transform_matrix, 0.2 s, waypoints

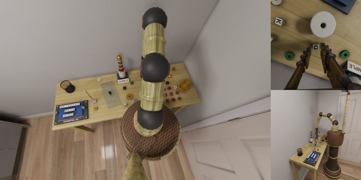R 334 -416 72, 0 1 -100, 23 97 1, 29. Camera 15 136 1070, 26 -34 -90, -79 -62 0
matrix: -0.974 0.226 -0.004 0.334 0.226 0.974 0.013 -0.416 0.007 0.012 -1.000 0.072; gripper: 0.029

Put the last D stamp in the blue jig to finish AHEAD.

matrix: -0.974 0.226 -0.004 0.334 0.226 0.974 0.014 -0.416 0.007 0.013 -1.000 0.058
